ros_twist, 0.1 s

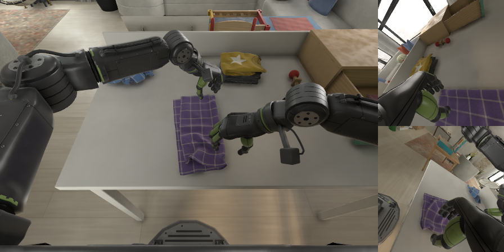R 337 -113 937, 1 0 -100, 28 96 1, 51, tips 15 13 125, 21 79 125, 4 79 125, -12 79 121, -27 79 110. L 560 -69 938, 0 -1 -100, -56 83 -1, 45, tips 15 -18 125, 21 -77 125, 4 -78 125, -13 -78 121, -27 -79 109. Base. Head 0 54. Camera 97 -2 1377, 59 0 -81, 0 -100 0

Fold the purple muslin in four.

right_twist: {linear: {x: 0.074, y: -0.025, z: -0.004}, angular: {x: 0.01, y: 0.07, z: -0.64}}
right_gripper: {position: 0.047}
right_thumb: {thumb_x: 0.000, thumb_y: 0.041, thumb_z: 0.000}
right_index: {index_x: 0.000, index_y: -0.012, index_z: 0.000}
right_middle: {middle_x: 0.000, middle_y: -0.012, middle_z: 0.000}
right_ring: {ring_x: 0.000, ring_y: -0.012, ring_z: 0.000}
right_little: {little_x: 0.000, little_y: 0.000, little_z: 0.000}
left_twist: {linear: {x: -0.082, y: 0.112, z: 0.009}, angular: {x: -0.02, y: 0.09, z: 0.50}}
left_gripper: {position: 0.042}
left_thumb: {thumb_x: -0.002, thumb_y: 0.085, thumb_z: 0.010}
left_index: {index_x: 0.000, index_y: -0.025, index_z: 0.000}
left_middle: {middle_x: 0.000, middle_y: -0.010, middle_z: 0.000}
left_ring: {ring_x: 0.000, ring_y: 0.000, ring_z: 0.000}
left_little: {little_x: 0.000, little_y: 0.000, little_z: 0.000}
cmd_vel: {linear: {x: 0.000, y: 0.000}, angular: {z: 0.00}}
head: {pan: 0.00, tilt: 0.00}
